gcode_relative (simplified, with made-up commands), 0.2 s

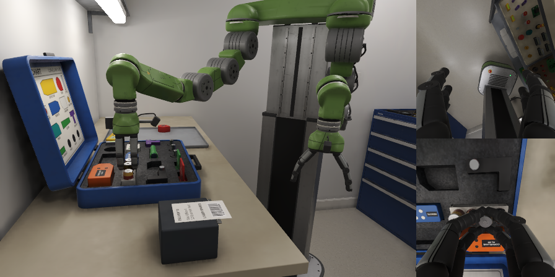R 683 -227 942, 0 0 -100, 70 71 0, 0, tips 19 -5 147, 18 6 147, -18 5 147, -18 -6 147. L 370 230 904, 0 0 -100, 19 -98 0, 126, tips 18 74 147, 18 -74 147, -18 -74 147, -18 74 147. Base. Camera 1199 364 1225, -82 -52 -26, -54 84 3

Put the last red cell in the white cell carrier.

T1 G91 G1 X-0.7 Y0.4 Z-5.0 A0.0 B0.0 C0.0 S0.5
